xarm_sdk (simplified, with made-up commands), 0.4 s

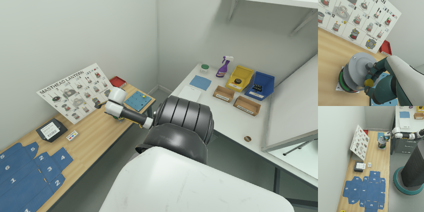R 424 -364 972, 1 1 -100, 83 -56 0, 13, tips 14 33 123, 23 61 125, 6 61 125, -10 41 57, -22 40 52. Base. Head -69 54. Camera 16 -74 1553, 22 -55 -81, -93 -37 0
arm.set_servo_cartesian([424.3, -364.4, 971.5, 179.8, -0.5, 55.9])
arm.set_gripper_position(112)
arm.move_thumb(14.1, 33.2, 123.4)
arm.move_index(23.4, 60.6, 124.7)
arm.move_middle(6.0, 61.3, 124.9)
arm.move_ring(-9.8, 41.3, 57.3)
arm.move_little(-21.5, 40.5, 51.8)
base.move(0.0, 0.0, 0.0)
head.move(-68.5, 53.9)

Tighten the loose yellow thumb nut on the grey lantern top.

arm.set_servo_cartesian([425.6, -364.1, 972.2, 180.2, 0.1, 6.8])
arm.set_gripper_position(0)
arm.move_thumb(16.9, 47.9, 118.5)
arm.move_index(22.6, 54.6, 122.6)
arm.move_middle(6.0, 53.2, 121.9)
arm.move_ring(-10.7, 42.8, 55.7)
arm.move_little(-21.6, 41.7, 50.6)
head.move(-68.5, 53.8)
